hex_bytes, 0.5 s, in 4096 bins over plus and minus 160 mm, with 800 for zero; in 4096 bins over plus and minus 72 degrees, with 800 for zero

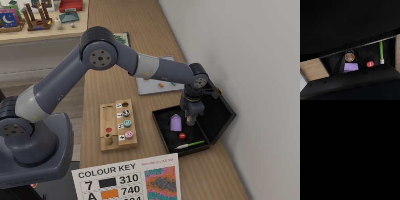R 147 721 615, 0 100 0, 28 0 -96, 35. Base. Camera 758, -2 70 71, 100 2 0

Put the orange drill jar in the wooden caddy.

801802807800800800C57800800800
